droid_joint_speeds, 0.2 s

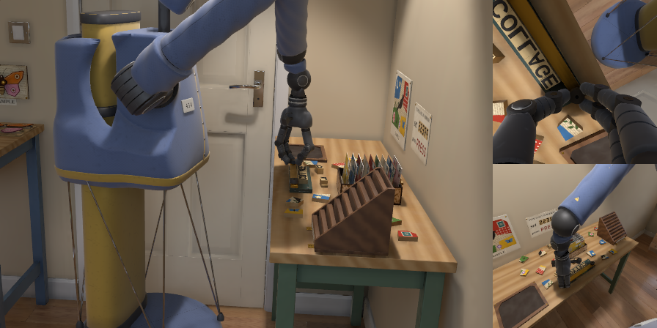R joints 131 9 -118 131 -49 19 52, 486 68 866, 0 0 -100, -92 38 0, 14, tips 0 -19 176, 15 18 178, -15 18 178. Torso joints 512. Base. Camera 824 -1874 1414, -24 93 -28, 97 26 3

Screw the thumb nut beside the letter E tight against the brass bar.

[-0.07, 0.04, 0.08, 0.01, -0.10, -0.01, 1.79, 1.00, 0.000, -0.011, 0.001, 0.000, 0.008, -0.002, 0.000, 0.000, 0.000, 0.001, 0.000, 0.000, 0.00]
